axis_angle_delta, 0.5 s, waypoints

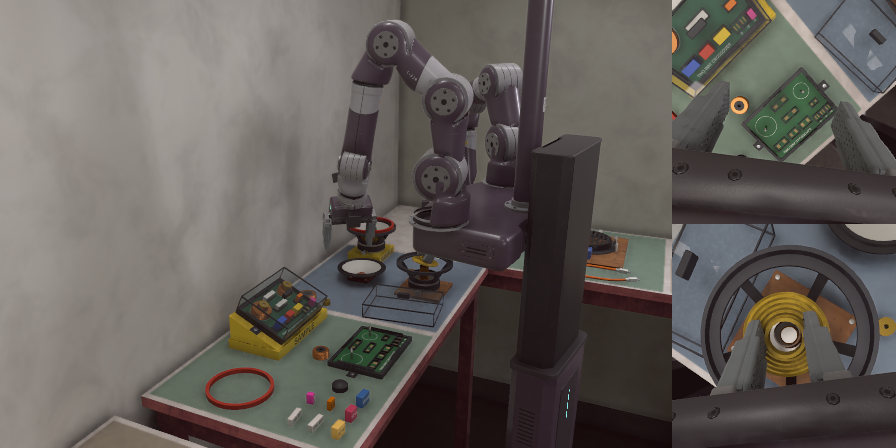R 301 -199 112, 35 43 -83, 78 -62 0, 36. L 302 196 281, 27 -24 -93, -68 -73 -1, 94. Base. Camera -565 1387 828, 57 -75 -32, -80 -60 -2

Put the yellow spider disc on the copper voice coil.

right position: 0.2 0.1 -1.0; rotation: -0.14 -0.16 -0.98 0.5; gripper: 3.1
left position: 0.0 0.0 0.0; rotation: 0.53 -0.84 -0.14 0.2
base: 0.0 0.0 0.0
